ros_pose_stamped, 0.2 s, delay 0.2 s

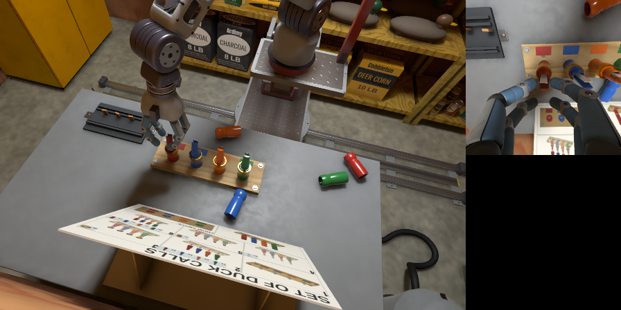R 820 -260 986, 15 -1 -99, 0 100 -1, 20, tips 18 -18 147, 18 19 147, -18 17 146, -18 -18 146. Camera 1188 -26 1583, -52 -8 -85, -26 96 6
pose: {position: {x: 0.8201, y: -0.2600, z: 0.9856}, orientation: {x: 0.000, y: 0.997, z: -0.006, w: 0.076}}
gripper: {position: 0.0204}
thumb: {thumb_x: 0.0184, thumb_y: -0.0178, thumb_z: 0.1468}
index: {index_x: 0.0184, index_y: 0.0185, index_z: 0.1468}
middle: {middle_x: -0.0184, middle_y: 0.0175, middle_z: 0.1462}
ring: {ring_x: -0.0184, ring_y: -0.0175, ring_z: 0.1464}

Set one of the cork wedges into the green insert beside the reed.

pose: {position: {x: 0.8123, y: -0.2709, z: 1.0041}, orientation: {x: 0.005, y: 0.997, z: -0.004, w: 0.071}}
gripper: {position: 0.0205}
thumb: {thumb_x: 0.0184, thumb_y: -0.0177, thumb_z: 0.1467}
middle: {middle_x: -0.0184, middle_y: 0.0172, middle_z: 0.1462}
ring: {ring_x: -0.0184, ring_y: -0.0174, ring_z: 0.1464}
